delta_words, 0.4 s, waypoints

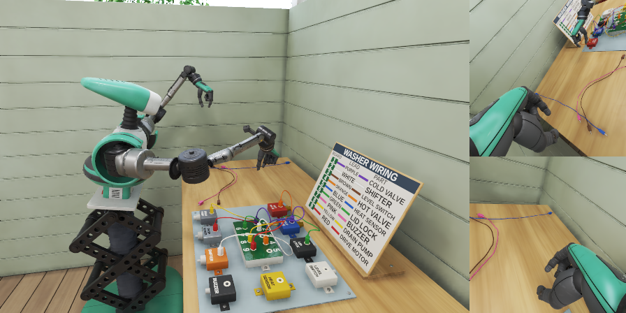R 121 436 1163, -26 95 17, 58 1 81, 16, tips 15 25 124, 15 69 126, 6 43 74, -10 40 66, -21 39 59. L -169 214 1589, 0 100 -1, -93 0 36, 16, tips 15 -25 124, 16 -68 125, 7 -43 74, -10 -40 65, -21 -39 60. Base. Camera 594, 0 32 95, 100 0 0

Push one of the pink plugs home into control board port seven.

R left 49 up 11 away 163 tipaway 12 cw 10 tipleft 13 open 1t500500500i499501500m500500500r500500499l500500500 L right 0 close 1t500499500i500500500m500500500r500500500l500500500 B500500500
